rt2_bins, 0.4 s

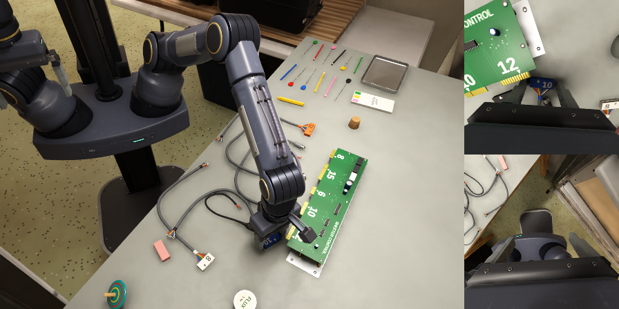R 307 -95 334, 0 0 -100, 0 -100 0, 110. L 603 319 18, 0 0 -100, 26 -97 0, 60. Camera 911 113 739, -62 21 -76, 32 95 0

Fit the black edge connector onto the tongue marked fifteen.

0 128 128 128 128 128 128 0 122 135 161 128 128 156 74
